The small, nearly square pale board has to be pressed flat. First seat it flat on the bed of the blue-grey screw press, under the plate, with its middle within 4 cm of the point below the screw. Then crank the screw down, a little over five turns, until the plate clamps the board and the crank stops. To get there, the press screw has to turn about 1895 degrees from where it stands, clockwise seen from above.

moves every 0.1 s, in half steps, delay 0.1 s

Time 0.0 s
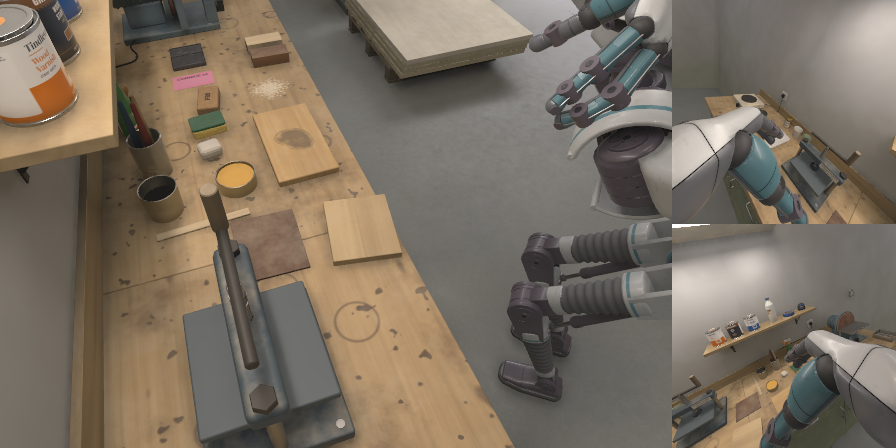C548 R566563510464567435409492541119t521486652i530630654m506630655e635612612 L562579378427567508510499600119t521513652i530370654m506370654e660583313

hold
Lt500502500i500497499m500499500
Lt500510496i500488494m500493496
Lt499519490i500479486m500483489
Lt501524485i500475480m500480486
Lt499520484m500481485
Lt501512488i500492490m500490490
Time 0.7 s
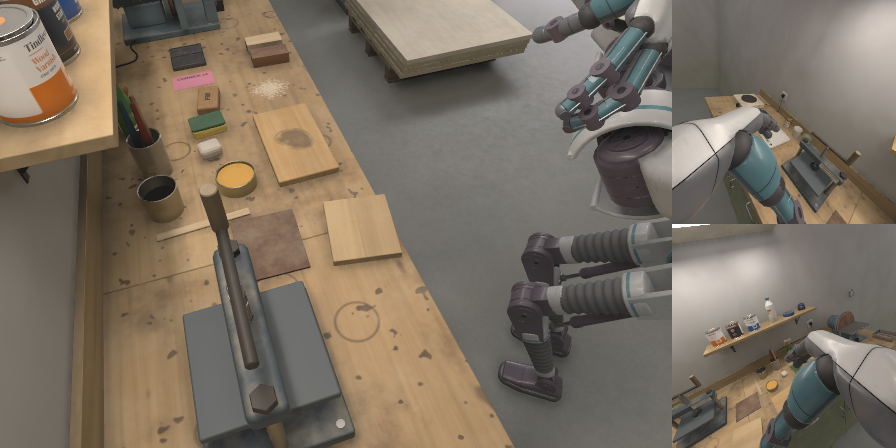C548 R566563510464567435409492541119t521486652i530630654m506630655e635612612 L562579378427567508510499600119t521536640i530347638m506351642e660583313

Lt500506493i500496495m500491491
Lt499502497m500495495
Lt500501499
L494502505498502499500i500499500
L484506516495506497500
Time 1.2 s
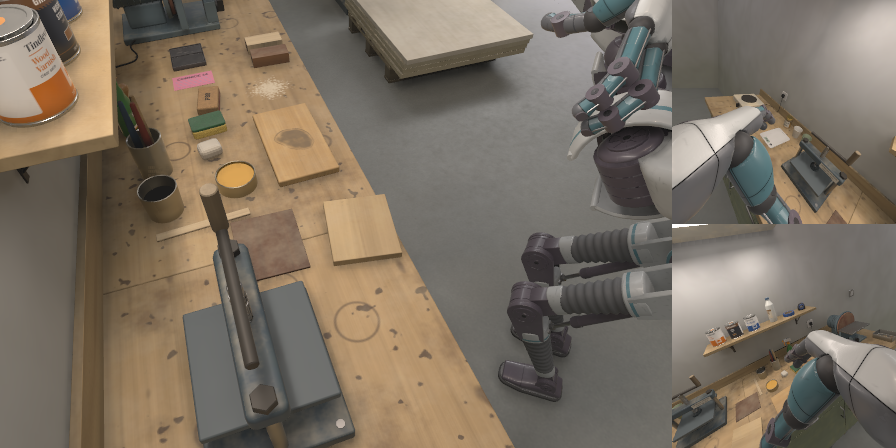C548 R566563510464567435409492541119t521486652i530630654m506630655e635612612 L562579378427567508510499600119t521545630i530341630m506340631e660583313

L470514530489512495500
L454520546484516491500
L440526559481522489500
L432530567477526487500
L430536571477528487500
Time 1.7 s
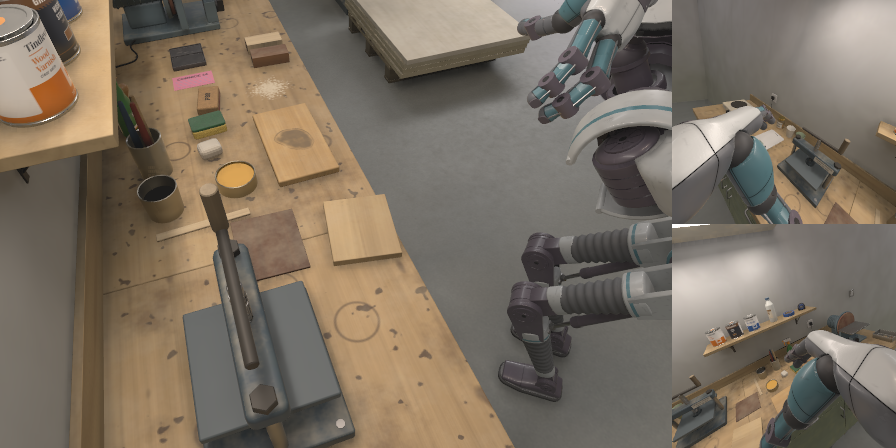C548 R566563510464567435409492541119t521486652i530630654m506630655e635612612 L552583389433574508523511597119t522545630i530340631m506340631e649573318

L431540572477528487500e395462518
L433542570479528485500e378474511
L431548569479530485500e392474520
L433554570480530486500e415470529
L439560572483530486500
